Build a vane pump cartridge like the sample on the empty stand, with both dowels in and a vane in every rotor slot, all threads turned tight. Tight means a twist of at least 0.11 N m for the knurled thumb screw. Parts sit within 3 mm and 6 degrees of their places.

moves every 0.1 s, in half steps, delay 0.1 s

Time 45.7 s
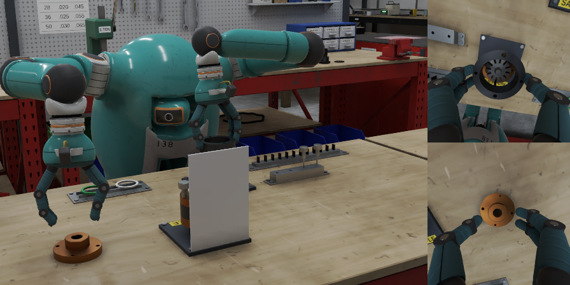C515 R437594492503599486402500480058t500462645i512537646m488537646e395543563 L501585584508599489419500441080t500550646i512453647m488453647e562536627

L502504502
L502504502
L500504502
L498504502
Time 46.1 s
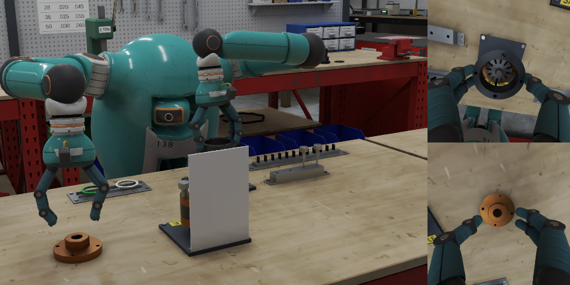C515 R437594492503599486402500480058t500462645i512537646m488537646e395543563 L502586584508599489419500442080t500550646i512453647m488453647e562537627

L500504500
L500504500
L500504502
L498506502
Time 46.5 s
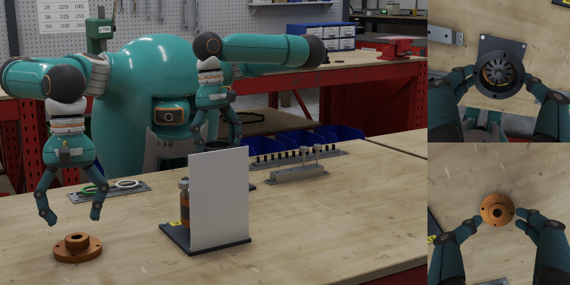C515 R437594492503599486402500480058t500462645i512537646m488537646e395543563 L502588584508599489419500442080t500550646i512453647m488453647e562538627

L500506500
L500508500
L500508500
L498508500
